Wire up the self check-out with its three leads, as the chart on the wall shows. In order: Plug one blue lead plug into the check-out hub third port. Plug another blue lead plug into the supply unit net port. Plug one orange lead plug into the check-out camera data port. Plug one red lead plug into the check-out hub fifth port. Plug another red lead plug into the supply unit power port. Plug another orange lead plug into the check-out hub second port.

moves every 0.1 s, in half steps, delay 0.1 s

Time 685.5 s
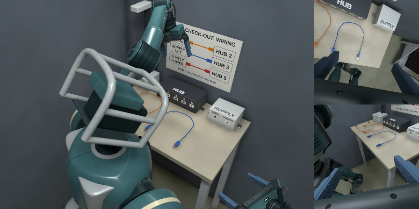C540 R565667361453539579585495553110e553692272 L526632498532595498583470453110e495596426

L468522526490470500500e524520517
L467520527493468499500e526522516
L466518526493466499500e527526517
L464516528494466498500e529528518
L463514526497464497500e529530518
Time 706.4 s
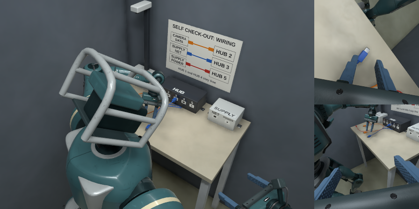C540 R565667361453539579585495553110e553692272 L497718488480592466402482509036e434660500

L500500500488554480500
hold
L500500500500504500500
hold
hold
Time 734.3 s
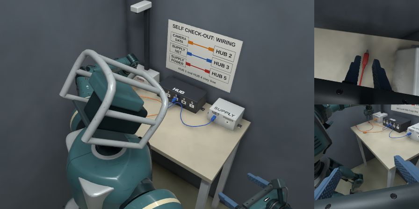C540 R565667361453539579585495553110e553692272 L455722569467590529567500574025e425663497

L499536502
L500524500
L500512500
L502504501
hold
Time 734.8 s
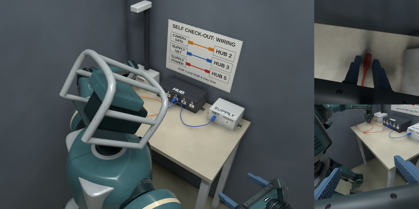C540 R565667361453539579585495553110e553692272 L455732570468590530568500574025e426664498

L500502500
L500502500500500500475
hold
hold
hold
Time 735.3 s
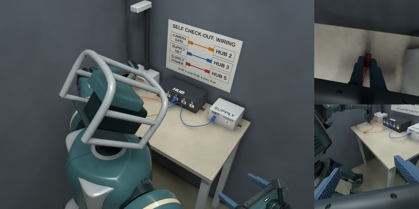C540 R565667361453539579585495553110e553692272 L454732570467590530568500574013e426664498

L502502501
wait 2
L502494501
L502482501500502500500
L503462497500508500500
L505444491500514500500
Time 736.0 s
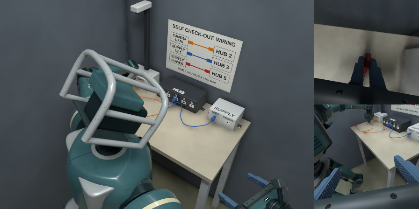C540 R565667361453539579585495553110e553692272 L455731570467590530568500573012e426664498

L506426484500520500500
L512414476500526500500
L519420461500530500500
L526434446500530500500
L532454433500530500500
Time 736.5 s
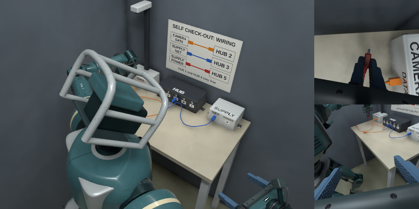C540 R565667361453539579585495553110e553692272 L458710564475590536582500557012e416659494

L536472421499532502500e467498483
Re502504501 L544488415500532500500e476502485
L553498414500532500500
L565502421497532500500
L576504433497532500500
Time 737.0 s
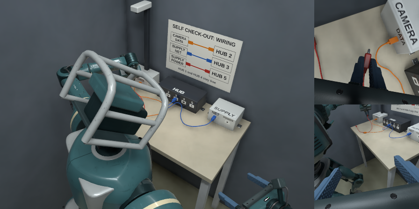C540 R565667361453539579585495553110e553692273 L470703543487589543596500529012e408658489

L588504443500532500500
L596502452500534500500
L601500456498534499500
L602500457498532499500e567504529
L601500459500532500500e572500526
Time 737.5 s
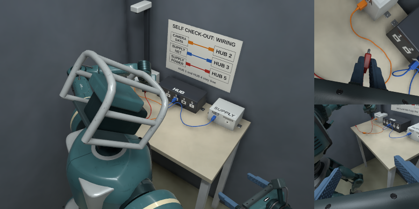C540 R565667361453539579585495553110e553692273 L492703529499590544600500501012e420660495

L600500458500532500500e575500523
L601502456500532500500e574502517
L600502458500532500500
L597510461500532500500
L592520464500532497500
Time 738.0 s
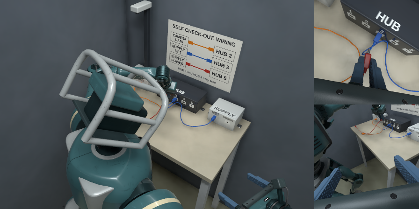C540 R565667361453539579585495553110e553692273 L523703516513590542595501468012e441660501

L583534472500530497500
L571544480500528500500
L553552492500522500500
L538554500500514497500
L523548506
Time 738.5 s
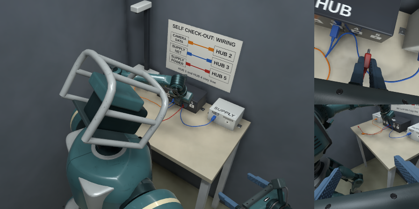C540 R565667361453539579585495553110e553692273 L543712509524590537583501445012e457665501

L511538509500502500500
L506524508
L503514505
L500506503
L500502500
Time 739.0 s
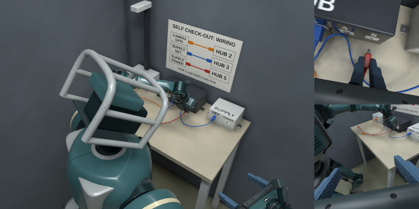C540 R565667361453539579585495553110e553692273 L548723511526590535581500441012e459668500

hold
hold
L505498507
L510496513
L513496513500502500500
L513496513
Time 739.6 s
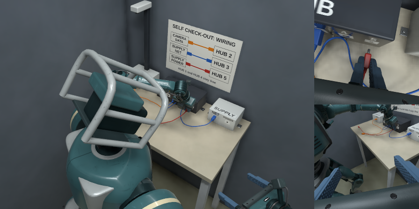C540 R565667361453539579585495553110e553692273 L549723513526590535581500441012e460668500

L511496512
L508498509
L505500507
L503500505
L502502504
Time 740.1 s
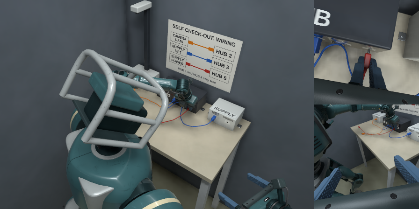C540 R565667361453539579585495553110e553692273 L552722516526590535580500440012e462668500

L503502505
L506502508
L510502510
L510502513
L512502517
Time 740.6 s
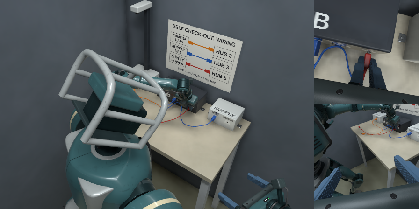C540 R565667361453539579585495553110e553692273 L552722517525590535580500440012e464668499

L512502517
hold
L505502507
L502502501
L498502499
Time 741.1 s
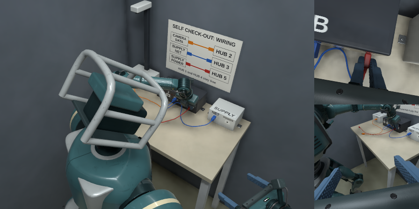C540 R565667361453539579585495553110e553692273 L553722517525590535580500440012e464668499

L498502496501500498500
Le499492502
hold
hold
hold
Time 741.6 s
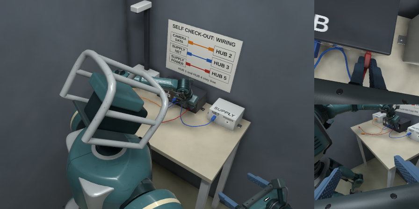C540 R565667361453539579585495553110e553692273 L553722517526589536580500441012e464667500

L498502499499500502517
L500500500
L500498500
L498492499
L495482496
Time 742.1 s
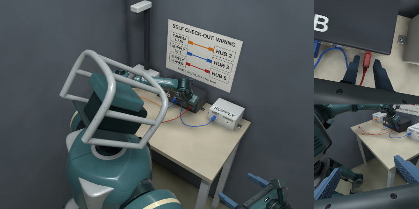C540 R565667361453539579585495553110e553692273 L553722517526590536580500441029e464667499

L491470492500498500504
L478464492500494500500
L461464497500488500500
L443472503500480500500
L431482508500474500500
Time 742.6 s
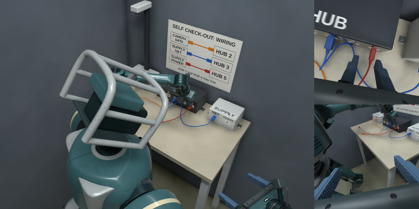C540 R565667361453539579585495553110e553692273 L546714516524590537584500446033e459665500

L419490514499470502500
L409498516497466500500
L406502516499464502500
L408500518499464502500
L408498518500464500500
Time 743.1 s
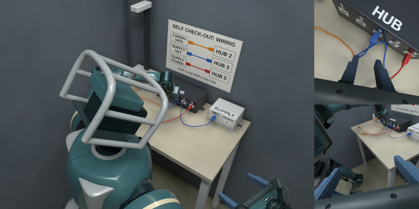C540 R565667361453539579585495553110e553692273 L522712520511590542597500475033e443663501

L406500516500462500500
L408500515499462502500
L409500516499464502500
L409500516499464502500
L408500515499464502500
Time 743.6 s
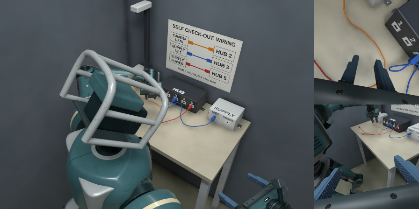C540 R565667361453539579585495553110e553692273 L496712524496590543599500511033e425661498

L408500515500464500500
L408498515500464500500
L408498515499464502500
L408500515499464502500
L410504514500464500500
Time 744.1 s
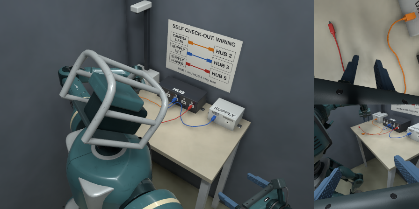C540 R565667361453539579585495553110e553692273 L470711527481590539590500544033e409658490

L415508513500464500500e454498470
L419514511498464499500
L424520510498464499500
L437522508499468502500
L451520506499474502500
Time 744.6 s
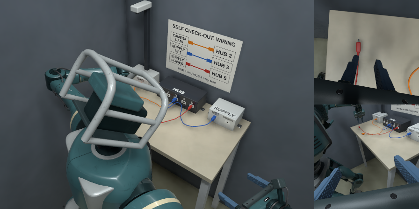C540 R565667361453539579585495553110e553692273 L447715530470591530569500572033e398656482

L465516505500480500500
L476510504500488500500
L489506501500494500500
hold
hold
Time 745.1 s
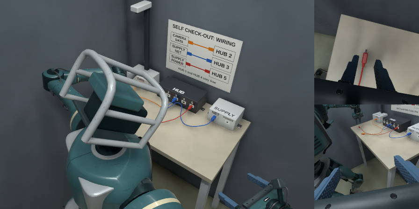C540 R565667361453539579585495553110e553692273 L440718531466591525559500581033e396655480

hold
L499510502500500500492
L497526500
L499540502500498500500
L499550502
L500546500
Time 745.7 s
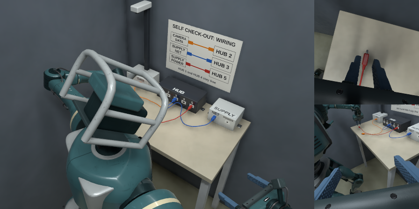C540 R565667361453539579585495553110e553692273 L440723531466591525558500581025e396655480

L500536500
L498522499
L500512500
hold
hold
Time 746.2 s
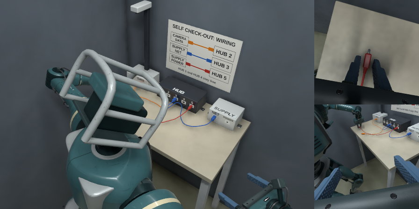C540 R565667361453539579585495553110e553692273 L440732531465591525558500581025e398655482

L500502500500500500475
hold
hold
L502502501
hold
hold
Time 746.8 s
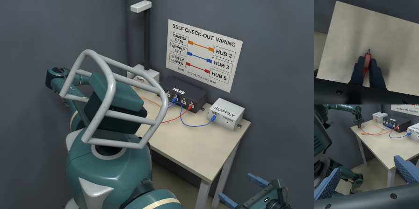C540 R565667361453539579585495553110e553692273 L439732531465590525558500581012e398655482

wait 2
L502494501
L502482501
L503462500500506500500e488504490
L506442499500510500500
L510422498500514500500
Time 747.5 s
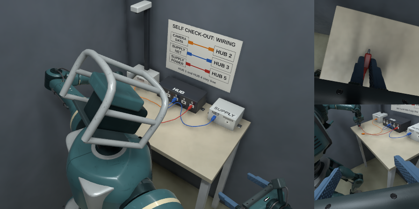C540 R565667361453539579585495553110e553692273 L440726531466591526561500580012e397656481

L515408494502520501500
L521402494502522501500
L525402492499524502500
L536412488499524502500e510508510
L548426482500524500500e520510519
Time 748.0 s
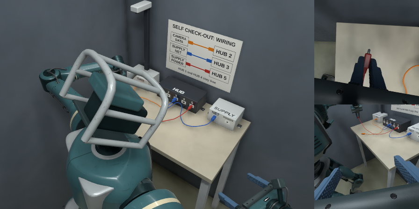C540 R565667361453539579585495553110e553692273 L445703530471591531574500568012e394655478

L563448477500526500500e531508528
L577468473500526500500
L589484467500524500500
L597496463500524500500
L601502462500524500500
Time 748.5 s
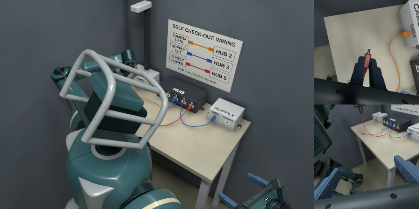C540 R565667361453539579585495553110e553692273 L467689522481590538589500546012e404657487

L601502462500524500500
L600500460500526500500
L600500460500526500500
L600500460498524499500
L600500460498524499500
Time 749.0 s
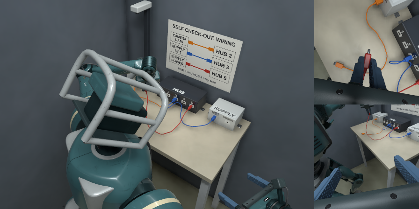C540 R565667361453539579585495553110e553692273 L495690511490590542597500523012e426659498

Re500500500 L603500460500524500500e592498514
Re500500500 L603500460500526500500e590482507
L601500459500526500500e582470500
L600500460498524499500e579466495
L600500460500524497500e581474489
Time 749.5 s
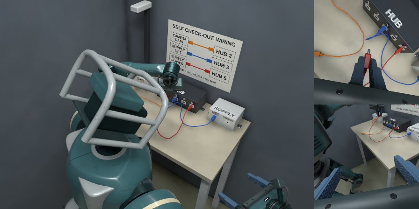C540 R565667361453539579585495553110e553692273 L524690501499591543600501500012e452656501

L601500459501526498500e582486485
L601500459500526500500e585492479
L600500460498524499500e580496475
L600500460500524497500e577494470
L600502460501526498500
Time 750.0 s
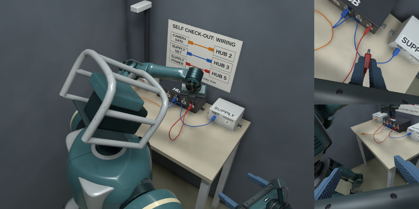C540 R565667361453539579585495553110e553692273 L552690490509591541597501477012e476652496

L598504459500526500500
L596512462498526499500
L585528469500524497500
L574546476500524497500
L562562484500524497500
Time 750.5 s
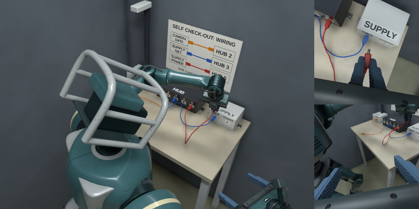C540 R565667361453539579585495553110e553692273 L578694480519591538589500454012e496652485

L549572491500520500500
L535574498500514500500
L524568502498510499500
L515560507498506499500
L509552508
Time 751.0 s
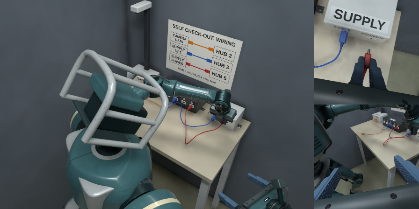C540 R565667361453539579585495553110e553692273 L589712478525591534581500441012e503661480

L506542508
L505534507
L503524505
L502516504
L500508503
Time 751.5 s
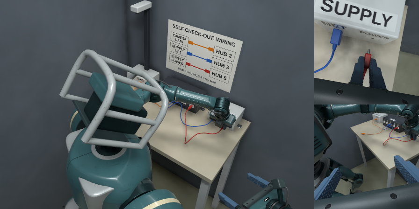C540 R565667361453539579585495553110e553692273 L590722480525591534581500441012e504666478

L500502500
hold
hold
L506498505
L511498512
L514496514
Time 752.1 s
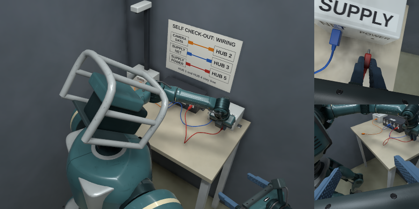C540 R565667361453539579585495553110e553692273 L591723481525591534581500441012e504667478

L514496514
L511498512
L506500508501500498500
L505500507
L503502505
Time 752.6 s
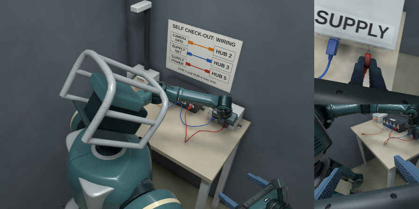C540 R565667361453539579585495553110e553692273 L594722484525591534581500441012e506666476

L502502504
L503502505
L506502508
L507502511
L511504515
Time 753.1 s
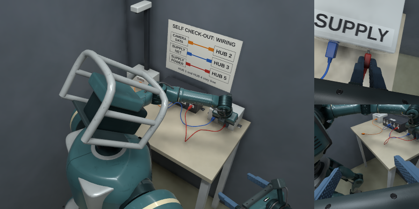C540 R565667361453539579585495553110e553692273 L595722485525591534581500441012e507667475

L512504517
L511504515
hold
L505504507
L502504501
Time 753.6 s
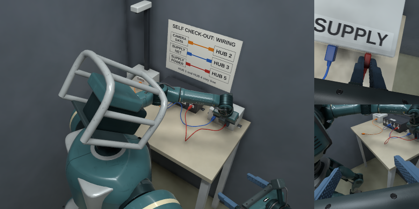C540 R565667361453539579585495553110e553692273 L595722486524591534581500441012e508667474

L498504499
L497502497
hold
L498502496
hold
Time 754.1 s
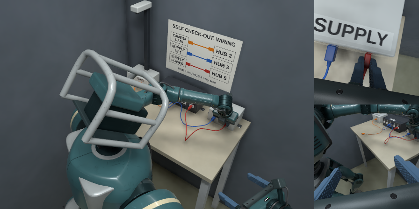C540 R565667361453539579585495553110e553692273 L595722486526590535581500441012e507667475

hold
L498502499499500502517
hold
L498500499
L500494497
L498480496
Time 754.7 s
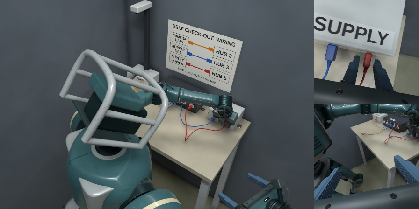C540 R565667361453539579585495553110e553692273 L595723486525590534581500441029e507667475

L494470495
L485460493499502502500
L477456494497504503509
L458460497496508507500
L439470499494514511500
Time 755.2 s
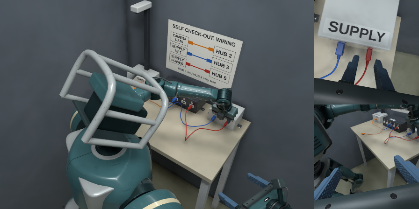C540 R565667361453539579585495553110e553692273 L591713484525591533579500439037e504663478

L421482505491520514500
L406492511490522518500
L397498512489524520500
L396502510488526518500
L395504512486526520500
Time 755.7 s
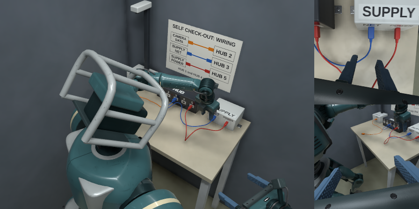C540 R565667361453539579585495553110e553692273 L570709486517596522567505426038e487660491

L393502513488526521500e421492533
L393502511489526520500
L393502511488526521500
L393500513488526521500
L393500513486526520500
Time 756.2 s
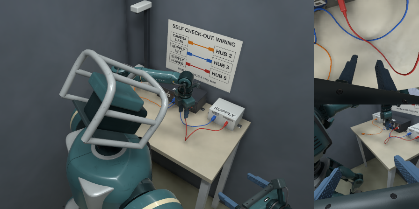C540 R565667361453539579585495553110e553692273 L537709489502600507543505410038e465659500

L392502512486526520500
L393502513489526520500
L393500513489526520500
L393500513488526521500
L395506515488526521500
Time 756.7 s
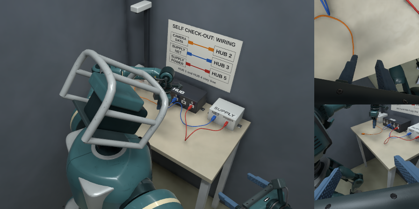C540 R565667361453539579585495553110e553692273 L508709492485599497520500402038e444660501

L400512514489524520500
L407520512490522518500
L416528511489522517500
L430530510491518514500
L447528508494514511500
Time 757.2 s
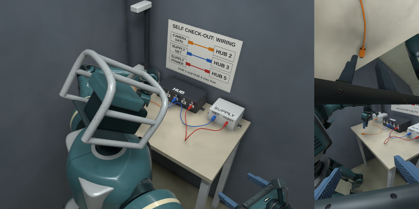C540 R565667361453539579585495553110e553692273 L482714495467594492498490400038e426660498

L462522505496510507500
L476516504495512506500
L487508503483544499500
L496502502468578495500
L500500500462594492500
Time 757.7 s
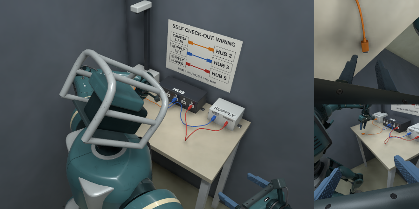C540 R565667361453539579585495553110e553692273 L474718496462592491471479407038e421660496

L503500500461596491500
L500500500461596491500
L500500500461596491500
L500500500461596491500
L500500500461596491500
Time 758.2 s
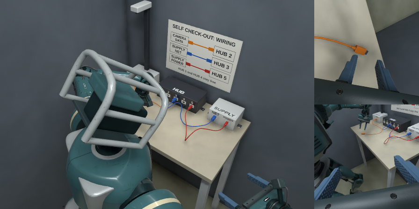C540 R565667361453539579585495553110e553692273 L474718496462592491413461469038e421661496

L500500500461596491500
L500500500462596492500
L500500500462596492500
L500500500461596491500
L500500500461596491500
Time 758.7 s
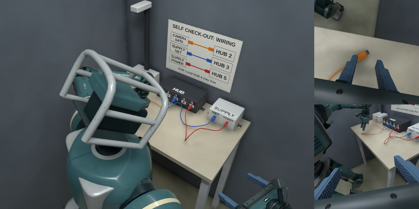C540 R565667361453539579585495553110e553692273 L474718496462592491427475563038e421661496

L500500500464590491500
L500500500478556495500
L500500500493520499500
hold
hold
